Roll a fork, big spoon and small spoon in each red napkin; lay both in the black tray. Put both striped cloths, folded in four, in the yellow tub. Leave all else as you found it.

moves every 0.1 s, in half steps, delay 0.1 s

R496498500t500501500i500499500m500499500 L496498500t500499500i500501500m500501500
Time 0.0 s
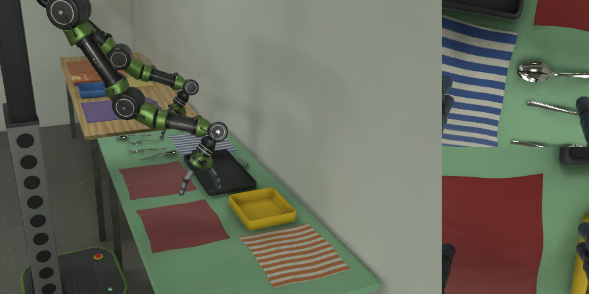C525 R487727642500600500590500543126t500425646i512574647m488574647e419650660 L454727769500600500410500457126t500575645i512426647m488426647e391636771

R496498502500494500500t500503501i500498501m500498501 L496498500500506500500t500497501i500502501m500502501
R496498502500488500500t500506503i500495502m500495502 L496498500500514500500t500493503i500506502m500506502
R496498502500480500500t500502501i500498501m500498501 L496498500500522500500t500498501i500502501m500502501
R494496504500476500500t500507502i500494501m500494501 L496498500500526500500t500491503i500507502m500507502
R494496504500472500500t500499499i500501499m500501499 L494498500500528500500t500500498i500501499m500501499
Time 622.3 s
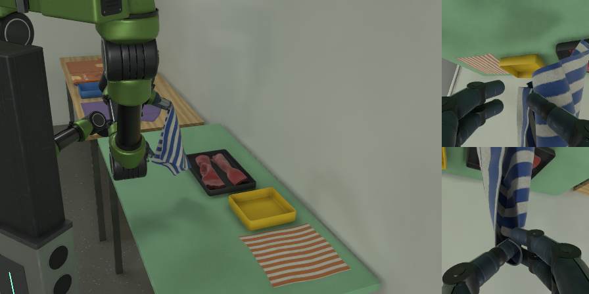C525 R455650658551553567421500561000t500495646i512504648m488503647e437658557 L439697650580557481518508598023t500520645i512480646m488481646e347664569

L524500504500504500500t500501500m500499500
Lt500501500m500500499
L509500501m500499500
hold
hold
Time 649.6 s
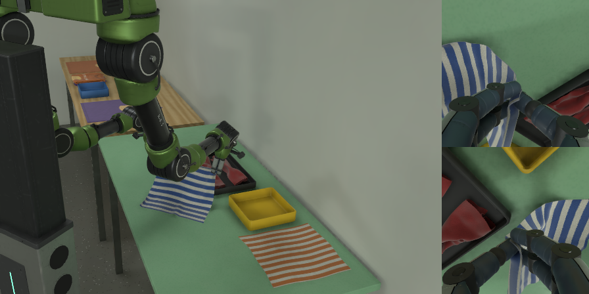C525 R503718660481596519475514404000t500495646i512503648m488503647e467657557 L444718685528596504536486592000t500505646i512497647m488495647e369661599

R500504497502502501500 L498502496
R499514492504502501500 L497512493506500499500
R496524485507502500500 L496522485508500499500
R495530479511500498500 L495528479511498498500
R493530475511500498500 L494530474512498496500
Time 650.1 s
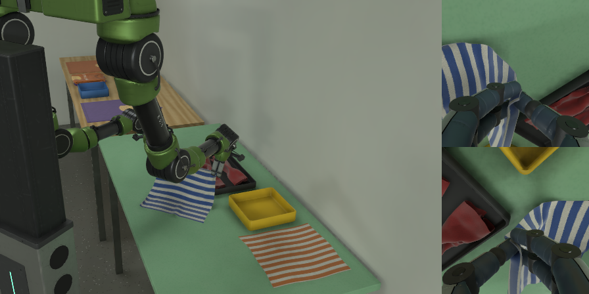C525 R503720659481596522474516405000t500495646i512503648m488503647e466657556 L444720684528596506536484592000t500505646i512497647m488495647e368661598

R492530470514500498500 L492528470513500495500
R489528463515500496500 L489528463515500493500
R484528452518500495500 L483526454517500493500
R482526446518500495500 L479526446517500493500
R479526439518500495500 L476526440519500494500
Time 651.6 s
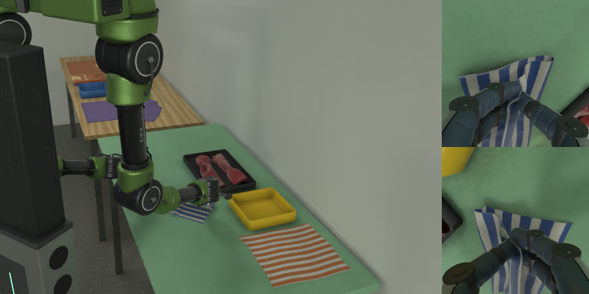C525 R493740631488586549477546414000t500495646i512503648m488503647e449664525 L435739656538586533532454583000t500505646i512497647m488495647e347664574

R486530468507500497500 L485530470507500497500
R488528472 L488528472
R492522477506500499500 L489522478504500498500
R494514484 L493514485
hold
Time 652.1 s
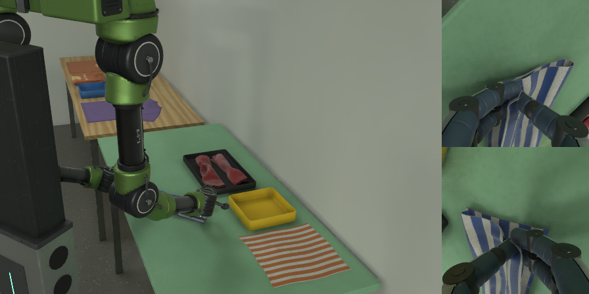C525 R490745626489584553477550416000t500495646i512503648m488503647e447664522 L432745651539584536531451581000t500505646i512497647m488495647e344664573

L498502496
R498500499
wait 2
R497500493 L496502495
R497504490 L494506491
R496506488 L494508488
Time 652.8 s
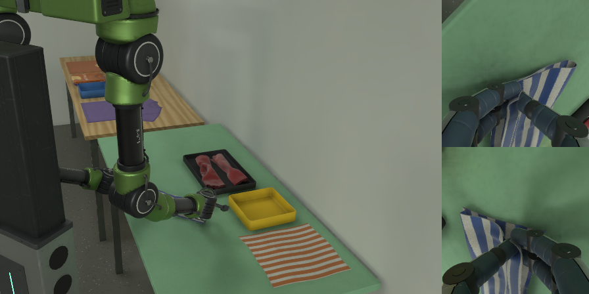C525 R490746625489584553477550416000t500495646i512503648m488503647e447664522 L432746650539584537531450581000t500505646i512497647m488495647e344664573

R496508488 L495508487501502498500
R498506489498500499500 L495506489
hold
Lt500482491
hold
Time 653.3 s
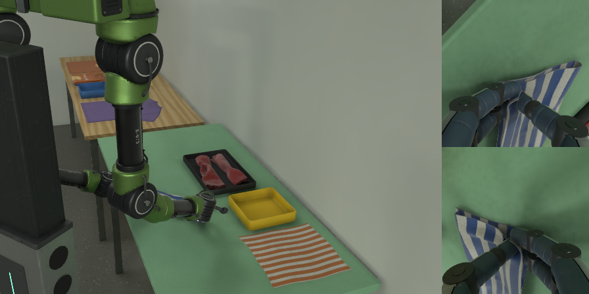C525 R490748623489584553477550416000t500495646i512503648m488503647e446664521 L431747648540584536531450581000t500505646i512497647m488495647e343664572

R498498499
hold
Rt500515492i500487493m500487494 Lt500484492i500512494m500513494
Rt500506496i500496496m500496497 Lt500494495i500503496m500505496
Rt500494499i500507498m500507499 Lt500506499i500493499m500495499
Rt500489500i500511499m500511499 Lt500511500i500489500m500491499
Rt500488501i500511500m500511500 Lt500511501i500489501m500491500
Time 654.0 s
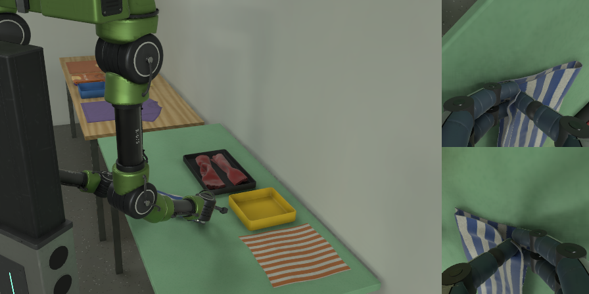C525 R490748623489584552477549416000t500493645i512507646m488507646e446664521 L431748648540584537531450581000t500507644i512493646m488492646e343664572

Rt500493501i500507501
Rt500498500i500502500m500503500 Lt500502500i500496500m500498500
hold
Ri500501501m500499500 Li500497501
Ri500502501 Li500497501
hold
Li500496501
Li500496502
hold
R498500496t500497500i500506501m500503500 Lt500503500i500492502m500497500
R497498490i500507501 L496498492499498502500i500491501
R495494482497498500500t500497500i500508501m500503500 L491496484496498502500t500503500i500490501m500497500
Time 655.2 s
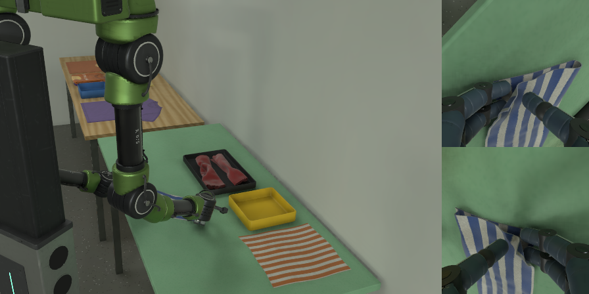C525 R490747623489584553477549416014t500483645i512514646m488515647e446664521 L431747648540584537531450581014t500516645i512486646m488485647e343664572

R494492474494498501500t500497500i500510501m500504500 L487494476493498503500t500503500i500488502m500496500
R491490467492500501500t500497500i500510501 L485492470490500503500t500503500i500488502
R486490461489500502500t500497500i500509500m500503500 L482490463488500504500t500503500i500488502m500497500
R483490459488500504500t500497500i500509500m500504500 L481490457487500505500t500504500i500489501m500496500
R481486457485500504500t500497500 L481486457484500506500i500490501m500497500
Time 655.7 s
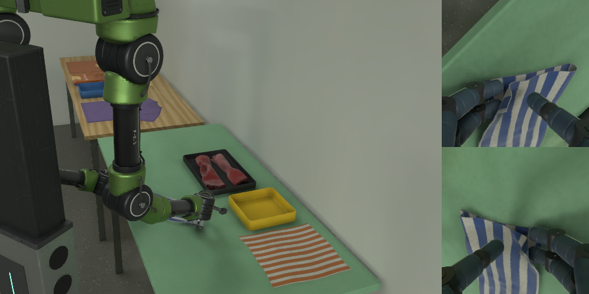C525 R488746619488586549478546414026t500479645i512523647m488520647e443664518 L429746645538586533531454583026t500521645i512478647m488480647e339663571

R483482461482500505500t500497500i500501500m500504500 L483484459483500507500t500503500i500492500m500497500
R485476465482500505500i500497500 L487476466484500506500t500502500i500496500m500498500
R488468472482500505500t500497500i500497500m500503500 L489468470484500506500t500503500i500503500m500497500
R490462476485500504500 L490460476485500504500t500502500i500506499
R491456481485500504500t500497500i500501500m500502500 L492456480485500504500t500502500i500505499m500498500
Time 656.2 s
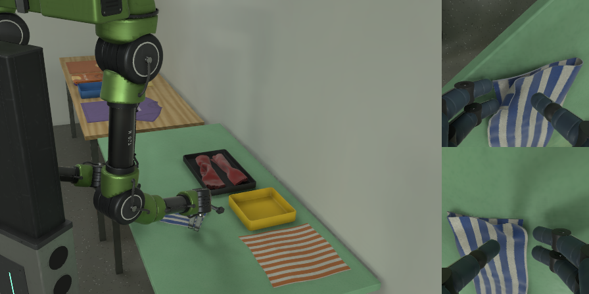C525 R485743611486591539476536410034t500474645i512526647m488525647e439663512 L426743637534591524533465588037t500526645i512468647m488475647e334662568

R493454485488500504500i500501500 L493454483487500505500
R494454488489500502500i500502500m500502500 L496454488489502505500t500502500i500499500m500498500
R496456492492500501500t500499500i500501500 L499456492490502503500i500499500
R498458496492500501500 L499460494
R500470497 L498470496494500501500
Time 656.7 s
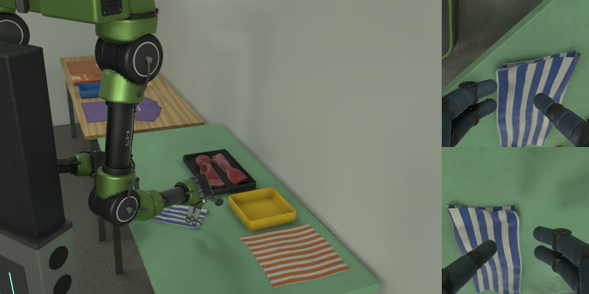C525 R484734608484593532476527407039t500471646i512527647m488528647e437663510 L425734634531594516534473590039t500529646i512472646m488473647e331661566

hold
hold
R498498499
hold
hold
B501502498
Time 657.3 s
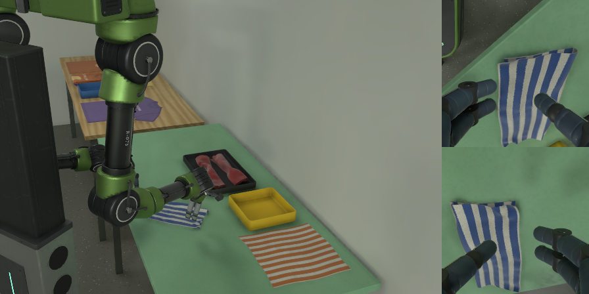C525 R484731608483594529475525406039t500471646i512528647m488528647e437663509 L424731634531594513534476591040t500529646i512472646m488472647e331661565

B502508491
B505518480
B508529467
B512540456
B515548446
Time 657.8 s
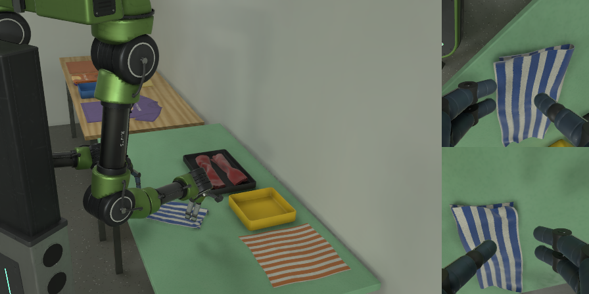C525 R483731607484594531470525408039t500471646i512528647m488528647e431663512 L426730636531594512539475589040t500529646i512472646m488472647e328661573

B517555438
B519560432
B521564428
B522565425
B522565424
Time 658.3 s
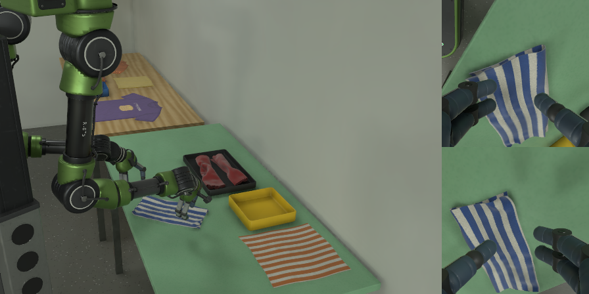C525 R477730608492594533451525417039t500471646i512528647m488528647e405663527 L427730649534594505558475578040t500529646i512472646m488472647e319661609

B522564426
B520562430
B518557435
B516550442
B513542451
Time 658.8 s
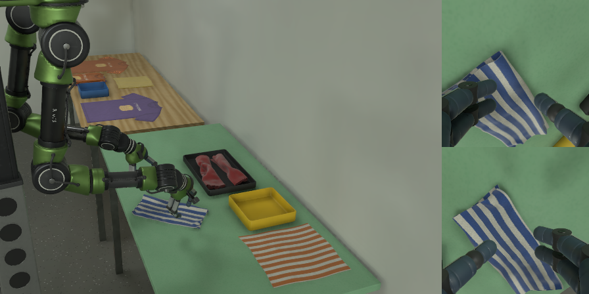C525 R472731611500594534431525432039t500471646i512528647m488528647e382663550 L435731663534594496576476561040t500529646i512472646m488472647e319661652

B510533462
B507524473
B504513485
B500506493
B496509490
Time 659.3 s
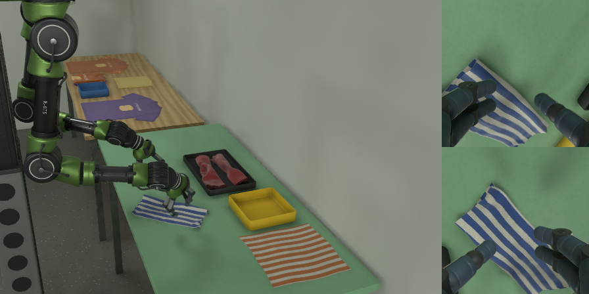C525 R471731612505594533423525441039t500471646i512528647m488528647e373663563 L440731669533594491583476551040t500529646i512472646m488472647e324661672

B491519478
B487530464
B484540453
B482549444
B480556436
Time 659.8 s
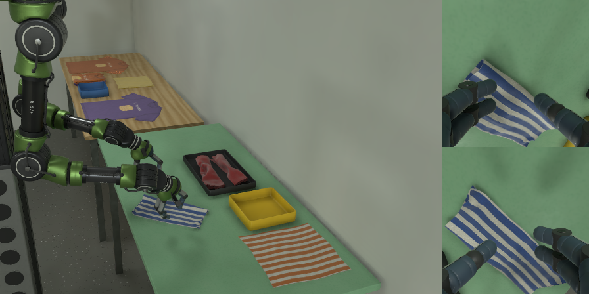C525 R462731608507594533418525449039t500471646i512528647m488528647e359662569 L437731667532594489587476542040t500529646i512472646m488472647e320661683

B478561429
B477564424
B477565422
B477565423
B477564425
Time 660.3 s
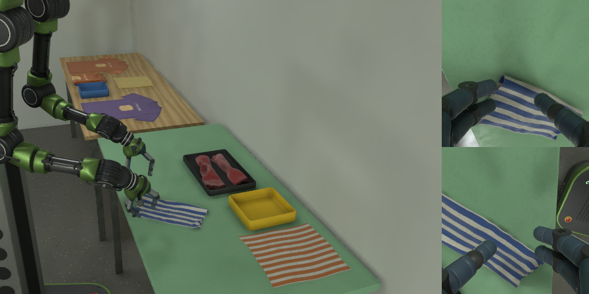C525 R437731607516594530408525471039t500471646i512528647m488528647e329663595 L427730671528594481595476519040t500529646i512472646m488472647e320661714

B478560430
B480554436
R502500499 B482547445
B485538455
B489528466
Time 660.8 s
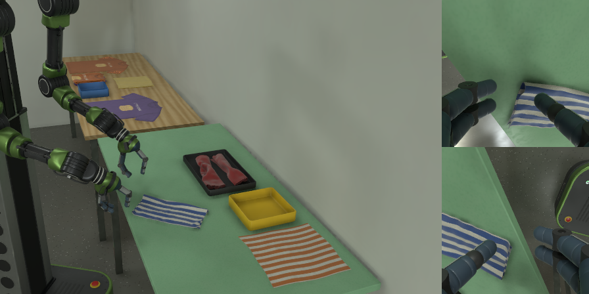C525 R414730612523594525403525494039t500471646i512528647m488528647e306662625 L419730677523594474597475496040t500529646i512472646m488472647e325661744

B493518478
hold
hold
hold
B500501499
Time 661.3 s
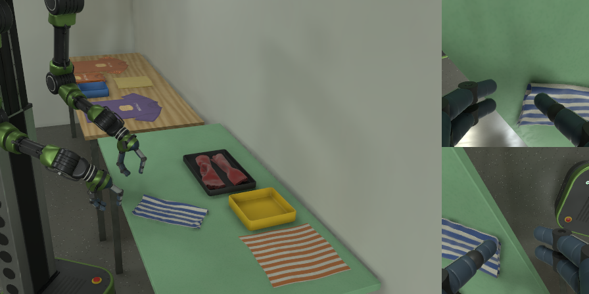C525 R408730614524594524403525501039t500471646i512528647m488528647e301663635 L418730678521594473596476489040t500529646i512472646m488472647e329661752

R498500501497498500500
R496500501494496500500
R496502498489492499500
R496504493486488499500
R498506486480484499500
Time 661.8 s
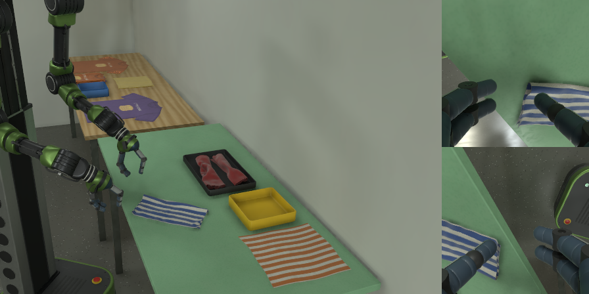C525 R408731614524595522403525499039t500471646i512528647m488528647e300662635 L418731678521594473596476489040t500529646i512472646m488472647e329661752

R498508483476480497500
R499508480470476496500
R499508480466472498500
R499508477461468497500
R502506475455464497500
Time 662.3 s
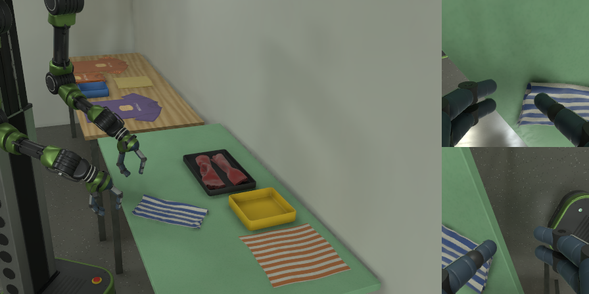C525 R407732610523597509405525481039t500471646i512528647m488528647e301663635 L418731677521594473596476489040t500529646i512472646m488472647e329661752

R505504472451460495500
R508500469448454495500
R512498468445450495500
R516494470442446494500
R520490472438442493500
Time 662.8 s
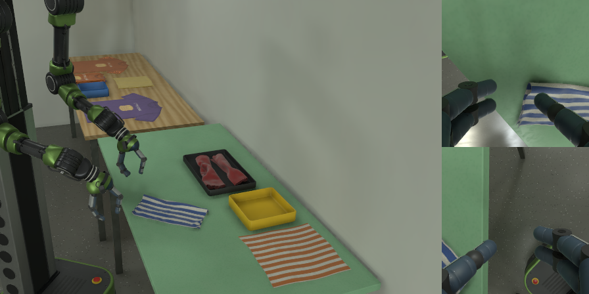C525 R408733604527595484415515449039t500471646i512528647m488528647e301663634 L418731678521594473596476489040t500529646i512472646m488472647e329661752

R526486475435438493500
R530482479432434492500
R536476487431430491500
R540472494430426489500
R544470505428422491500
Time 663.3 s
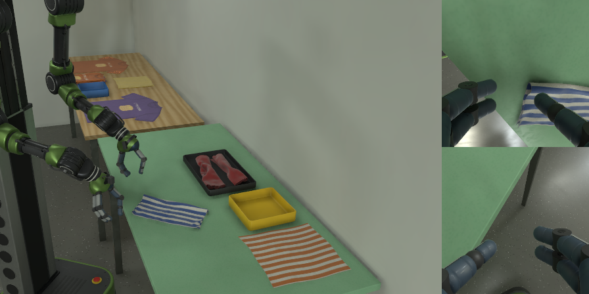C525 R414731598543580459444488418039t500471646i512528647m488528647e301663633 L418731678521594473596476489040t500529646i512472646m488472647e329661752

R547468515427420489500
R549466526426416490500
R548466537424412489500
R549466550424410489500
R545466561424408486500
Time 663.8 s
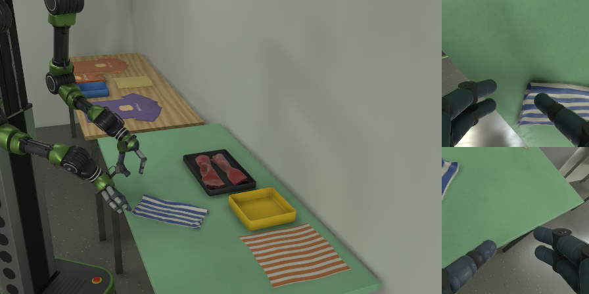C525 R424724601572554457490446416039t500471646i512528647m488528647e302663632 L418731678521594473596476489040t500529646i512472646m488472647e329661752

R545466570424406486500
R540468577423406485500
R535468580423406482500
R530470583422406480500
R522472584421406479500
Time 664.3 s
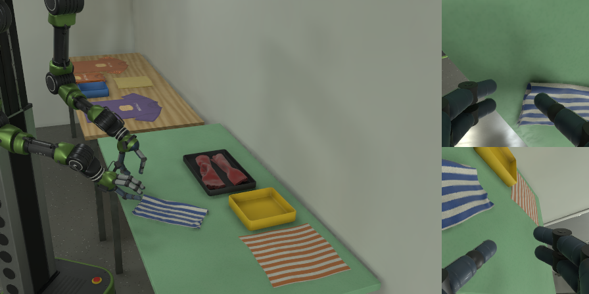C525 R434717614594531489524411461039t500471646i512528647m488528647e304663630 L418731678521594473596476489040t500529646i512472646m488472647e329661752

R514478583421406479500
R504486581421408479500
R497494576422410480500
R489502570420410482500
R484510564422412483500
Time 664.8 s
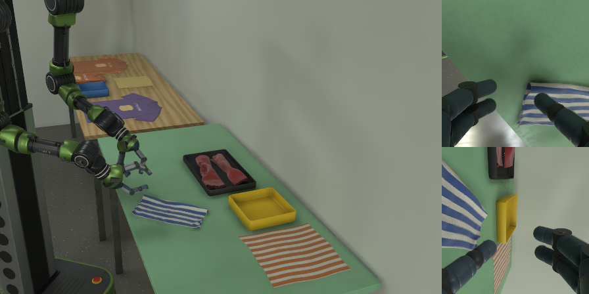C525 R437713632590525535515405527039t500471646i512528647m488528647e306664629 L418731678521594473596476489040t500529646i512472646m488472647e329661752

R478518554423414485500
R474524544424418486500
R472528532424420486500
R471530522426422488500
R472532511427426489500
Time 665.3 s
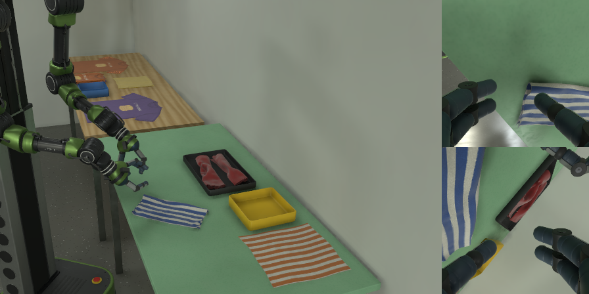C525 R433717643564544563477432570039t500471646i512528647m488528647e309664628 L418731678521594473596476489040t500529646i512472646m488472647e329661752

R476530503428430491500
R478528493431432491500
R480526486432436492500
R483524480435440493500
R488520476438444493500
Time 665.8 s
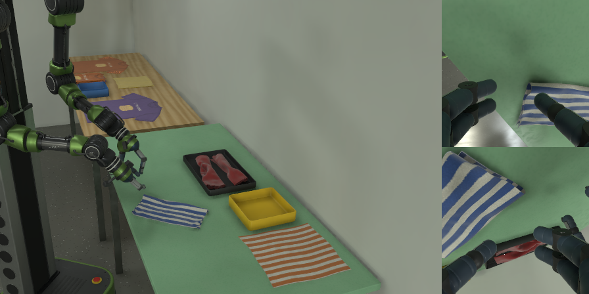C525 R428723643537572559438471573039t500471646i512528647m488528647e312664628 L418731678521594473596476489040t500529646i512472646m488472647e329661752

R492516472442448494500
R494512471448452495500
R495510470451456495500
R499506472455460497500
R500504473458464497500
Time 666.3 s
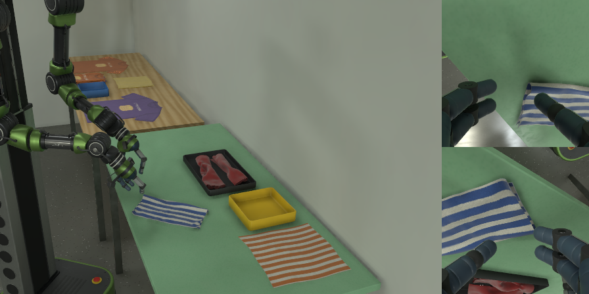C525 R426727638522590538414499552039t500471646i512528647m488528647e313664628 L418731678521594473596476489040t500529646i512472646m488472647e329661752

R502500475463468497500
R502500477468472496500
R503498479473476497500
R503498482476482497500
R502498487483486499500
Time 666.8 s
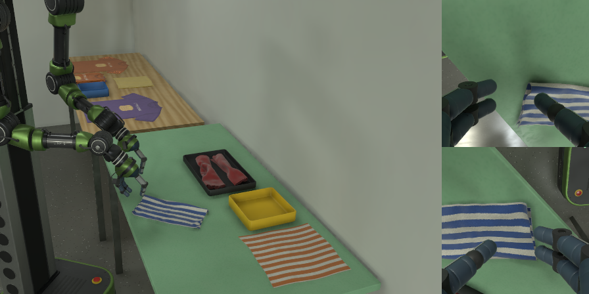C525 R427728632517597518405511530039t500471646i512528647m488528647e315664628 L418731678521594473596476489040t500529646i512472646m488472647e329661752

R501498492486490499500
hold
hold
hold
R497504503 L506502492501502502500
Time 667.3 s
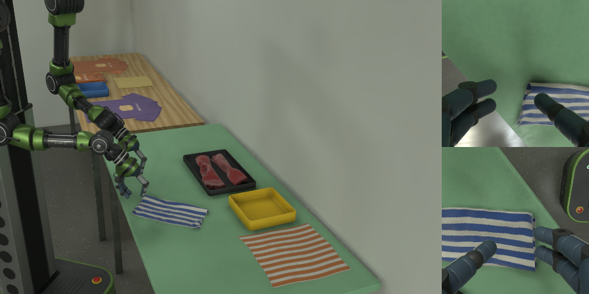C525 R427728630517598510404514523039t500471646i512528647m488528647e315664628 L418731678521594473596476489040t500529646i512472646m488472647e329661752

R498508507500500503500 L514506483504502505500
R501516510 L523510472507504508500
R503518513498500504500 L528514465509504508500
R502524514498500504500 L534518460511506509500
R502526517500500506500 L539518456511506509500
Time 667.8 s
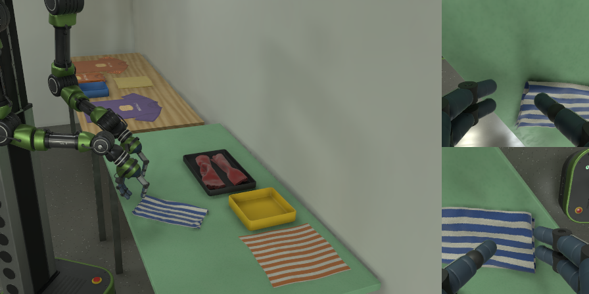C525 R427730631515598510403513523039t500471646i512528647m488528647e316664628 L421732674517595476597479487040t500529646i512472646m488472647e333662748

R503528519500500506500 L540520452512506511500
R503528519500500506500 L542520451512508511500
R502526517498500504500 L539518453512508511500
R502524517498500504500 L536516459512506511500
R500520516498500504500 L530514464511506509500
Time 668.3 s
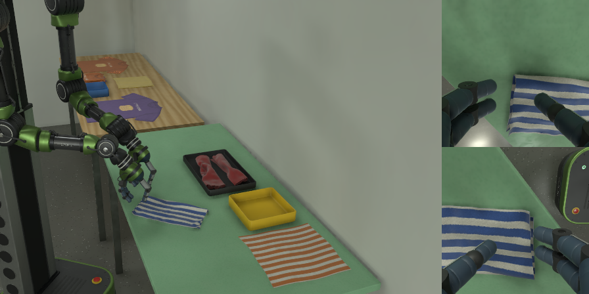C525 R428736634511599509403509522039t500471646i512528647m488528647e320664628 L429737665510598483597487481040t500529646i512472646m488472647e345664736

R501516513 L526512469508504506500
R499512508500500503500 L517508480505504503500
hold
hold
hold
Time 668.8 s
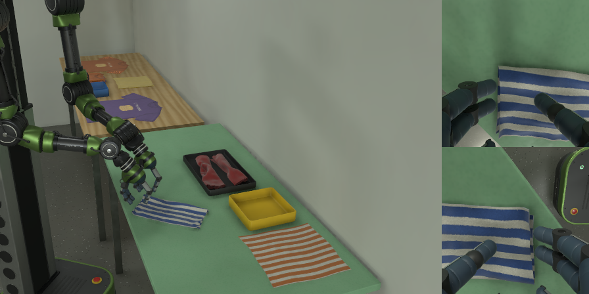C525 R429739637509599509403507522039t500471646i512528647m488528647e323664628 L434739660505599488597493477040t500529646i512472646m488472647e353664728

hold
hold
R498506501 L499506498
R498514504 L497514500
R498522507 L496524498
R498528507 L494530500501500502500
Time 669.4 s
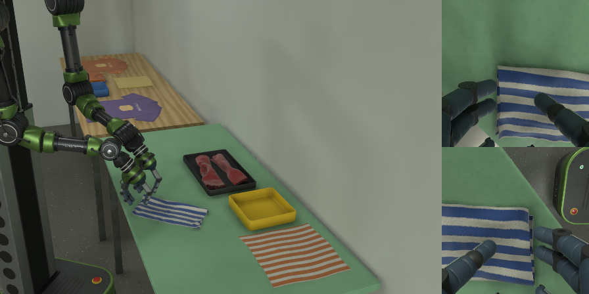C525 R429740637509599509403507522039t500471646i512528647m488528647e323664628 L434740659505599488597492477040t500529646i512472646m488472647e354664728

R497532508 L496532498
R497534508499500498500 L496534498
R497532508 L496530498
R498526507 L494526500
R498516504 L497516500
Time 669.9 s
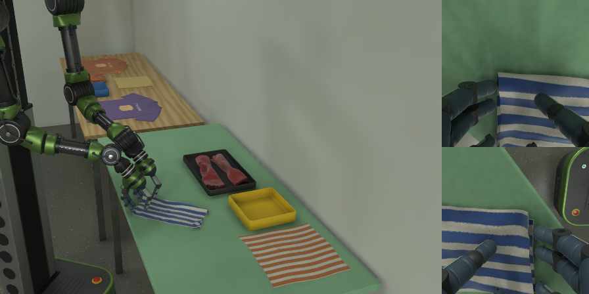C525 R428747638509599508403507522039t500471646i512528647m488528647e325664628 L433747659504599489597493477040t500529646i512472646m488472647e355664726

L497508500
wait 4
R498502501 L498500501
L498502501i500500501
Ri500501500
R498502501
R500504500 L498504501
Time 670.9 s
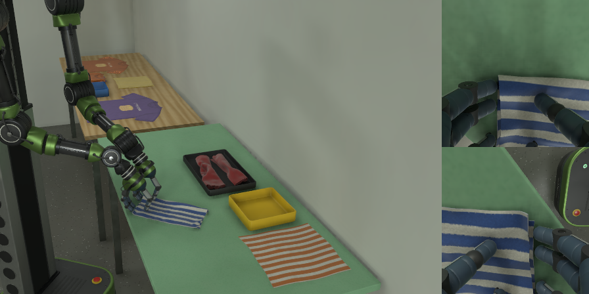C525 R428748639509599508403507522039t500471646i512527646m488528647e326664629 L433748659504599489597493477040t500529646i512472646m488472647e356664726

Rm500499500 L500504500t500499500i500501500m500501500
Rt500504499i500498500m500497499 Lt500496499i500503499m500504499
R503502500500502500500t500508498i500494500m500493499 L503502500t500492498i500506499m500507499
R504502499t500513497i500491499m500490498 L504502499t500488497i500510498m500510498
R507502499t500511497i500490498m500491498 L507500499t500489497i500510498m500509498
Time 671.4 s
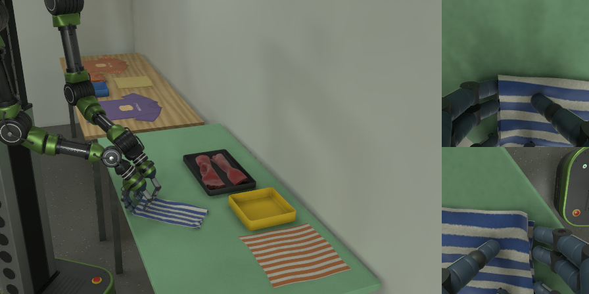C525 R429749639509599508403507523031t500477644i512525646m488524646e326664629 L433749659504599489597494477030t500523644i512476646m488477646e356664725

Rt500511497i500489498m500491498 Lt500487496i500511497m500510497
R504500499t500509497i500490498m500492498 L503500500t500490497i500509498m500509498
R503498500t500507498m500493498 L503500500i500507499
R504500499t500505499i500494499m500494499 L503502500t500496500i500505500m500505500
R504502499t500503500 L504502499
